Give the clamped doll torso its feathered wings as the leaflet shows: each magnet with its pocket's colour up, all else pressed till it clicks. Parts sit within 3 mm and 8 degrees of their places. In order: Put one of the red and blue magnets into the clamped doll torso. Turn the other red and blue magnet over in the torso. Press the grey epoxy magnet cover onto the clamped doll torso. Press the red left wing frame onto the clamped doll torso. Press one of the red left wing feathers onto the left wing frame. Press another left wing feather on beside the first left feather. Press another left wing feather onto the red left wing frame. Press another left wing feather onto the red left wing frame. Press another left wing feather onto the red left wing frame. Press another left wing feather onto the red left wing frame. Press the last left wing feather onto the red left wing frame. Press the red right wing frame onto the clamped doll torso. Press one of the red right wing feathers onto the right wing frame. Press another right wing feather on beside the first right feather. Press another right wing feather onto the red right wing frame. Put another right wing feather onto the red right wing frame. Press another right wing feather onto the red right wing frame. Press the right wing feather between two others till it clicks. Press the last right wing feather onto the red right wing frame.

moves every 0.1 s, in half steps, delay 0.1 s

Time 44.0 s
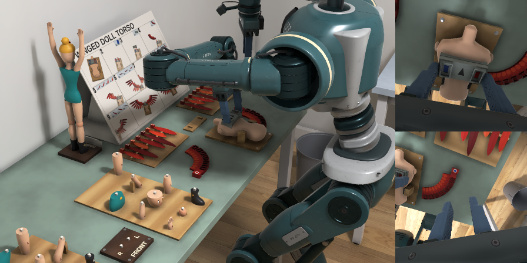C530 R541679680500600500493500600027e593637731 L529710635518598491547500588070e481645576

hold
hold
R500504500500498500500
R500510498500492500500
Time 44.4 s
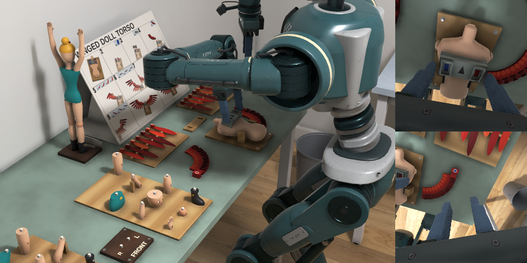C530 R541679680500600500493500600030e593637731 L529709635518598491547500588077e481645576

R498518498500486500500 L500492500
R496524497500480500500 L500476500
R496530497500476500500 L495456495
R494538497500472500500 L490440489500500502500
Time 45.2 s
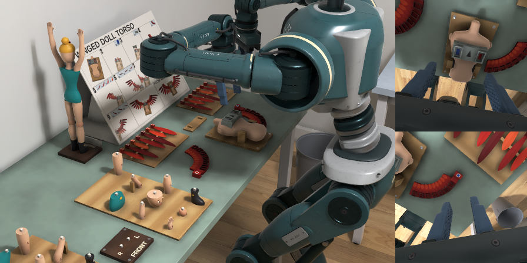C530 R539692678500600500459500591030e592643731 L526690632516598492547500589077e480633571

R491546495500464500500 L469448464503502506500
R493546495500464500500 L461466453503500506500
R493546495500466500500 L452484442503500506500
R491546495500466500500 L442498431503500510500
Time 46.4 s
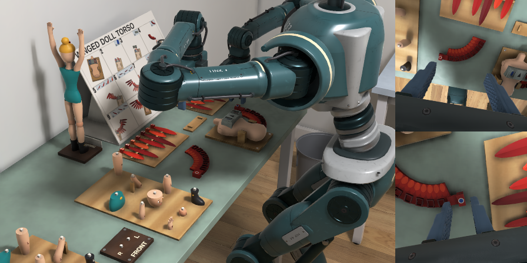C530 R535719676500600500411500545030e588654728 L497678597500600500547500588077e485631523

hold
L500500500
hold
R500504502
R500510502500502500500
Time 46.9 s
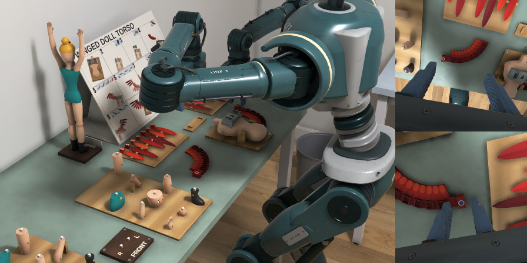C530 R535720676500600500410500544030e587655728 L496678596500600499547501588077e485631522

R500514502
R500516502
R502512500
hold
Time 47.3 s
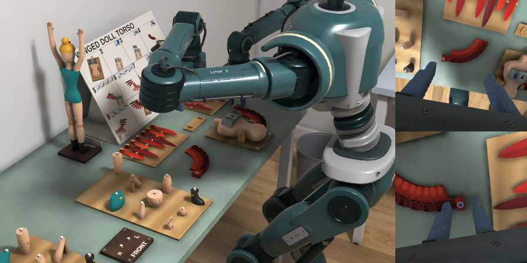C530 R535722676500600500411500545030e588656728 L496678596500600499547501588077e485631522

hold
hold
R500500500500500500470
hold
hold
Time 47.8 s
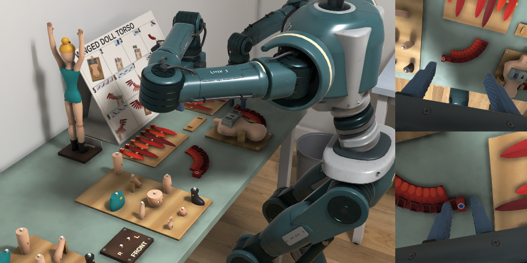C530 R535723676500600500411500545025e588656728 L496678596500600499547501588077e485631522

hold
hold
hold
R500492500
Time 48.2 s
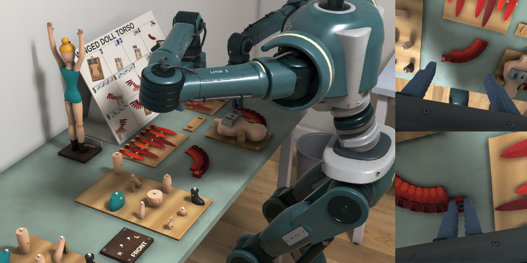C530 R535723676500600500411500545010e588656728 L496678596500600499547501588077e485631522

R500476500
R500458500
R500444500e497468508
R500436500 Le502494498
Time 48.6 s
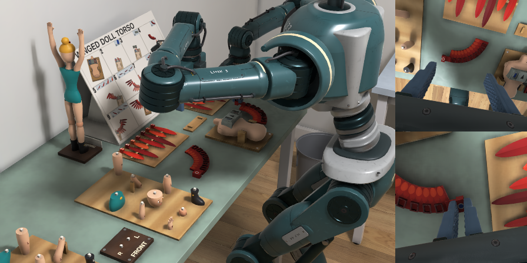C530 R535716676500600500411500545010e588654728 L496678596500600499547501588077e485631522

R502434500
R500444498500504500500
R499460494500508500500
R498476488500512500500
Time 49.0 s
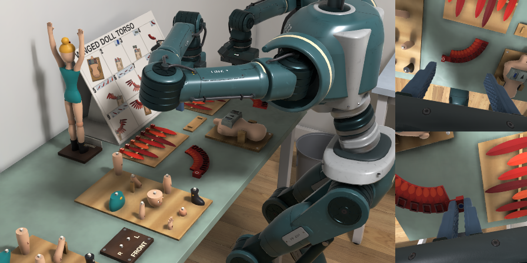C530 R535703676500600500412500547010e587647729 L496678596500600499547501588077e485630522

R496488482500518500500
R495498474500524498500
R494500471500528500500
R493500467500532500500
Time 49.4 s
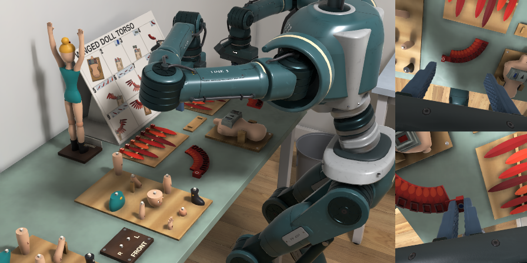C530 R534701671501600500420500560010e583647728 L496678596500600499547501588077e485630522

R493500465500534500500
R491500465498536500500
R493500465498536500500
R493500463500536500500
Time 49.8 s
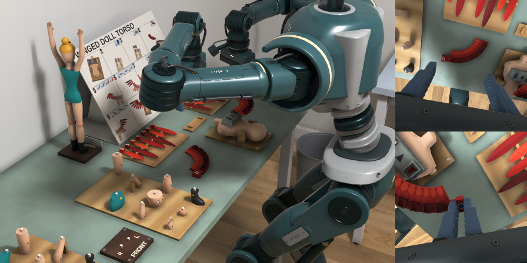C530 R532701663500600500439500579010e576648725 L496678596500600499547501588077e485630522

R493500463500536500500
R493500463500536500500
R493500463500536500500
R493500463500536500500
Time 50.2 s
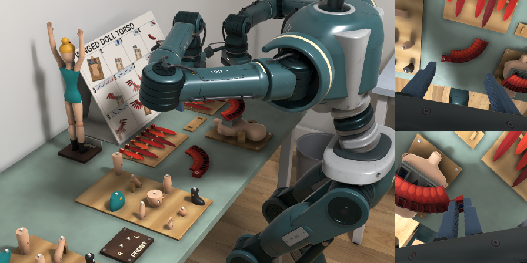C530 R531701655500600500464500593010e568650720 L496678596500600499547501588077e485630522

R493500465498536502500
R491500465498536502500
R493500463500538500500
R493500463500538500500
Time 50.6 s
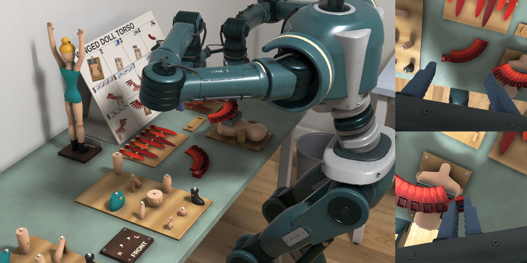C530 R529701647500600500491500600010e562652715 L496678596500600499547501588077e485630522

R493500463500536500500e470500474
R493500465500536500500
R493500465498536500500
R493500465498534500500
